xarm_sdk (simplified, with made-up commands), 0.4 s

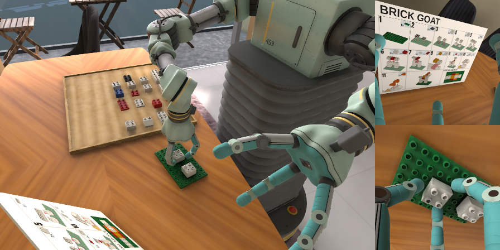R 475 52 770, 0 1 -100, -10 99 1, 44, tips 0 -30 146, 26 15 146, -26 15 146. L 539 399 1049, 92 -2 -39, 30 -57 76, 142, tips 0 82 147, 71 -41 147, -71 -41 147. Base. Camera 718 524 1345, -38 -66 -65, -88 47 4
right.set_servo_cartesian([475.3, 51.6, 770.0, 179.5, 0.1, -174.0])
right.set_gripper_position(263)
right.move_thumb(0.0, -29.6, 146.4)
right.move_index(25.8, 15.4, 146.5)
right.move_middle(-26.3, 14.9, 146.5)
left.set_servo_cartesian([538.6, 398.6, 1049.2, 116.9, -31.4, 73.8])
left.set_gripper_position(850)
left.move_thumb(0.0, 82.0, 146.6)
left.move_index(71.1, -41.0, 146.5)
left.move_middle(-71.1, -41.0, 146.5)
base.move(0.0, 0.0, 0.0)

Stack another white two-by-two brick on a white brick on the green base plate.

right.set_servo_cartesian([475.4, 39.0, 800.8, 179.5, 0.1, -174.3])
right.set_gripper_position(265)
right.move_thumb(0.0, -29.9, 146.5)
right.move_index(25.9, 15.6, 146.4)
right.move_middle(-25.7, 14.8, 146.4)
left.set_servo_cartesian([538.8, 398.7, 1048.9, 116.9, -31.4, 73.8])
base.move(0.0, 0.2, 0.0)
